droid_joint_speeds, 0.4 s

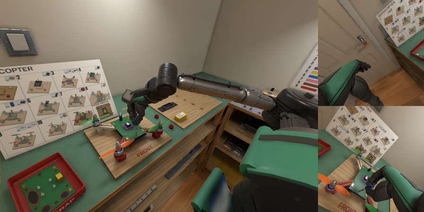R joints 109 92 -92 136 67 -71 48, 434 -303 998, 3 -3 -100, 100 -3 4, 3, tips 16 37 124, 24 55 126, 6 57 125, -10 43 56, -22 42 51. L joints 52 75 -14 130 74 -94 42, 432 286 1086, 1 0 -100, -100 1 -1, 96, tips 15 12 123, 21 -106 124, 4 -106 125, -13 -107 122, -28 -104 102. Torso joints 229. Base. Head -46 26. Camera 128 -66 1302, 56 -64 -52, -71 -70 10

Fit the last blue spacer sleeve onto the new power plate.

[-0.06, 0.02, -0.04, 0.01, -0.07, 0.10, 0.01, 1.00, 0.000, 0.000, 0.000, 0.000, 0.000, 0.000, 0.000, 0.000, 0.000, 0.000, 0.000, 0.000, 0.000, 0.000, 0.000, 0.00, 0.00, 0.00, 0.00, 0.00, 0.00, 0.00, 0.00, 0.000, 0.000, 0.000, 0.000, 0.000, 0.000, 0.000, 0.000, 0.000, 0.000, 0.000, 0.000, 0.000, 0.000, 0.000, 0.000, 0.000, 0.000, 0.000, 0.00, 0.00]
